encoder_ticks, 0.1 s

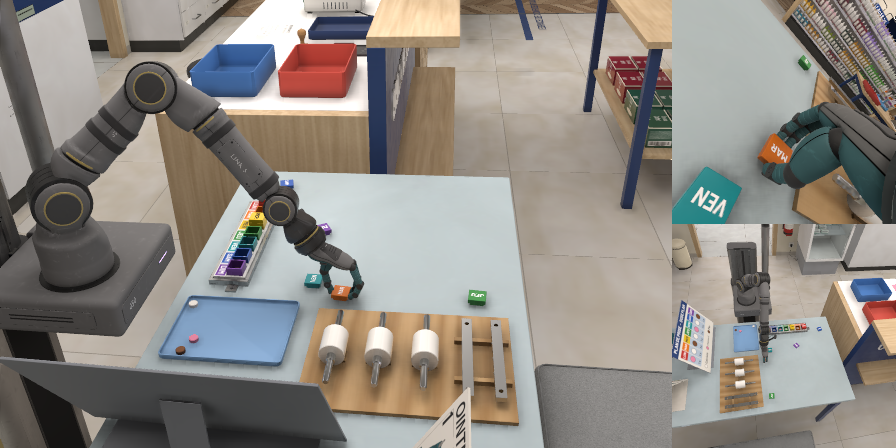R joints -36 43 -26 106 11 1 18, 549 95 857, -1 0 -100, 99 -13 -1, 28, tips 13 20 104, 19 60 105, 4 61 105. Torso joints 582. Base. Camera 749 -1008 1682, -15 84 -51, 99 15 -5
1640,2536,1757,3254,2169,2062,2257,28,13,20,104,19,60,105,4,61,105,582,0,0,2048

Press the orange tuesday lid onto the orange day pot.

1619,2460,1736,3275,2151,2110,2237,13,16,46,95,17,40,99,4,51,102,582,0,0,2048
